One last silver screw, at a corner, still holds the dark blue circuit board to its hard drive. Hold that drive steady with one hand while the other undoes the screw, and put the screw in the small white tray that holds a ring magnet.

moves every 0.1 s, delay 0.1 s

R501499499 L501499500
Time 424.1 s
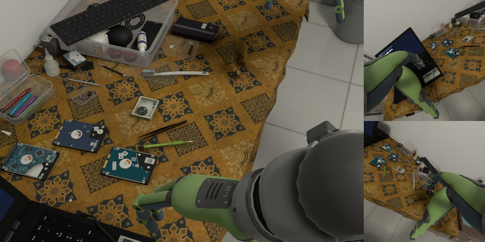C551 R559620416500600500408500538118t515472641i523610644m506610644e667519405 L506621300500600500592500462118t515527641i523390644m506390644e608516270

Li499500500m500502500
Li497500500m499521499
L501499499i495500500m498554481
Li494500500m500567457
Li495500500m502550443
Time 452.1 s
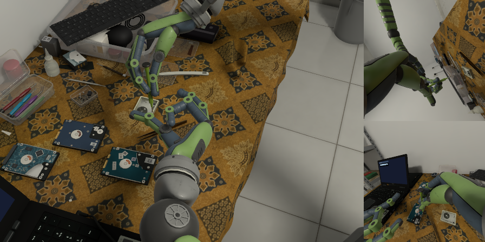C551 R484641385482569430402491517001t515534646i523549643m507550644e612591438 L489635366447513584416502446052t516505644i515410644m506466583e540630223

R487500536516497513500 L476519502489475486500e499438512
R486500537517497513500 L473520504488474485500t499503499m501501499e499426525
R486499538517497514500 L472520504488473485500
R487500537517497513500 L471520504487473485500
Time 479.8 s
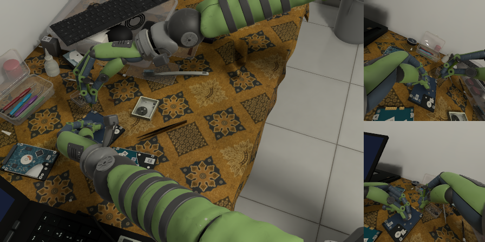C551 R451663397454583468411458520000t515537646i524547644m504552643e591603418 L451673385509557582600496491000t515468646i521449644m500467581e536603277

R500499506501481500500m500486493
R501500506501482500500 Li499500500
R502500505500487501500
Rm500483491
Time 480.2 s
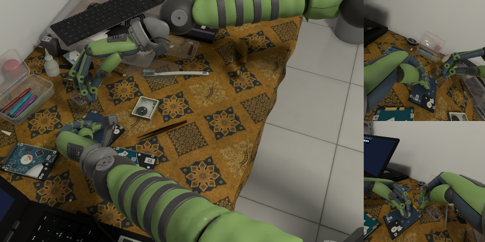C551 R451662398461584461409459502000t514537645i523546643m505552644e590622422 L451673385509557582600496492000t515469646i521449644m500467581e536603277

hold
R502499499500499500500
hold
L502502500
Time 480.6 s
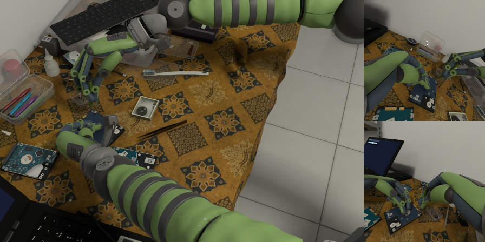C551 R451663399463583459409458497000t513537645i523546643m505552644e590625420 L451673385509557582600496491000t515469646i520449644m500467581e536603277

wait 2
R502496500 Lt498500499i501500500
R502492500
R502490500
R502491499t502518498i498495497
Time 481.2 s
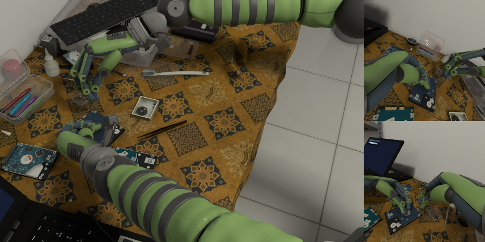C551 R451662399463583459409458496000t513537645i523546643m505552644e590625420 L451673385509557582600496491000t515467646i521449644m500467581e536603277

R502494499 Li499501500
Lt498502500
hold
hold
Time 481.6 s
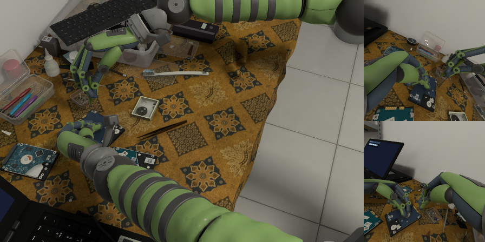C551 R452660399463583459409458496000t514537646i523546643m505551644e590623421 L451673385509557582600496491000t515467646i521449644m500467581e536603277

hold
hold
R502499499
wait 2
R501499499 L501502500
Lt497502500
hold
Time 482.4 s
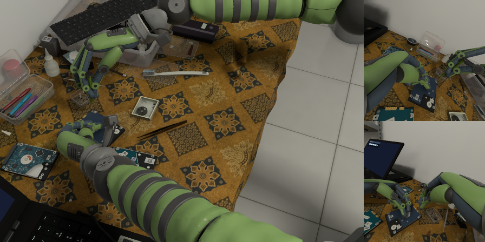C551 R452660399463583459409458496000t514537646i523546643m505551644e590623421 L451673385509557582600496491000t515468646i521449644m500467581e536603277

hold
R502499498500503500500 Lt497501499
R503499497500507500500
R504499497499512500500 Lt497500499
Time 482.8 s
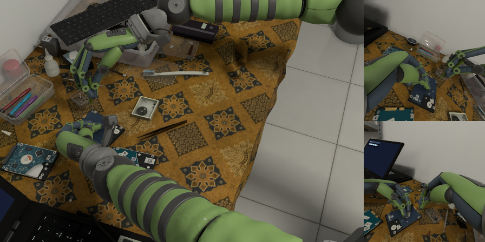C551 R452660398463583459409459497000t514537646i523546643m505551644e590623421 L451673385509557582600496491000t515469646i521450644m500467581e536603277

R504500497498517500500 L502502500
R503501496498518500500
R503501496498516501500
R503500498499514501500
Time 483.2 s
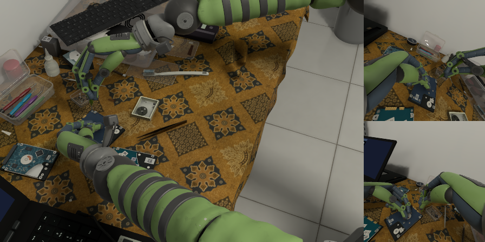C551 R452660397457583464410459512000t514537646i523546643m505551644e593611423 L451673385509557582600496491000t515468646i521450644m500467581e536603277

R503500500499513500500 Lt497502500
R502499501499513500500
R502499501499513500500
R501498501499514500500
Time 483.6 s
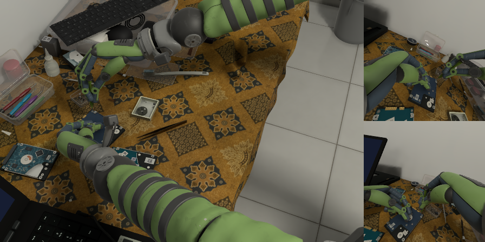C551 R452661396452582469413459526000t514537646i523546643m505551644e591594412 L451673385509557582600496491000t515468646i521450644m500467581e536603277

R501498501499516500500
R501497501499518500500
R501497500499519500500
R501497499500519500500
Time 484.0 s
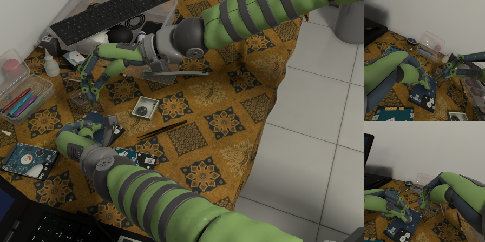C551 R452661397447582476418460542000t514537646i523546643m505551644e588585392 L451673385509557582600496491000t515468646i521450644m500467581e536603277

R501499499499521500500
R501499498499525500500
R501499497499527500500
R500497495499528500500
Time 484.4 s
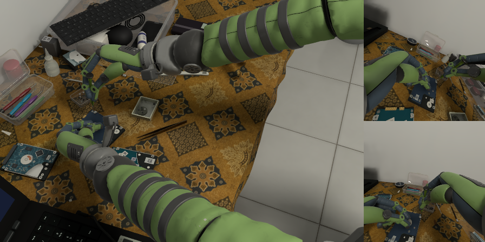C551 R452661398443581487430461560000t514537646i523546643m505551644e586586367 L451673385509557582600496491000t515468646i521450644m500467581e536603277

R499497494499527501500
R499498493499522501500e497554452 Lt496501499
R500500493499516501500e497541472
hold
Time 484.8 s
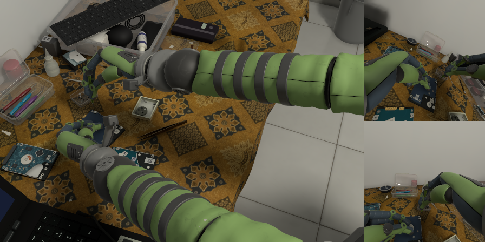C551 R451660397441581502451462579000t514537646i523546643m505551644e584602343 L451673385509557582600496491000t515468646i521450644m500467581e536603277

R502502500500505500500
L501503500
hold
R501501500 L501502500
